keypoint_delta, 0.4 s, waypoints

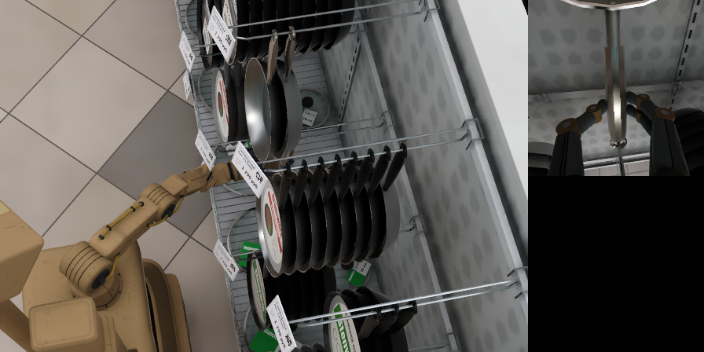R 112 1894 890, 96 1 29, -29 0 96, 18, tips 0 -16 120, 10 17 122, -10 17 122. Camera 2524, 2 92 40, 100 -3 0

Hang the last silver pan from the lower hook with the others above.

R499495501497499514505499486t500528484i500476489m500477490
